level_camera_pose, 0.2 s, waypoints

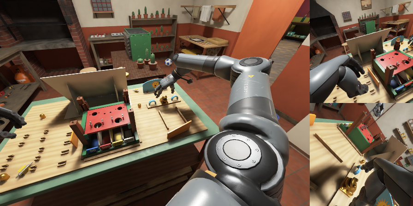R 66 453 647, -8 97 23, -95 0 -31, 96, tips 16 -11 122, 29 104 124, 6 106 124, -13 40 67. L -455 307 239, 40 91 13, 31 0 -95, 30, tips 16 -24 124, 26 -70 125, 6 -70 125, -13 -40 66. Base. Head -39 40. Camera 555, 0 64 77, 100 0 0
R516613412492597523405500469096t500500500i500500500m500500500r500500500 L386577310540591513531500405030t500500500i500500500m500500500r500500500 B500500500 E500500

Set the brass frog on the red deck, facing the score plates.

R516613412492597523405500469073t500518501i499489500m500488500 Li500501500
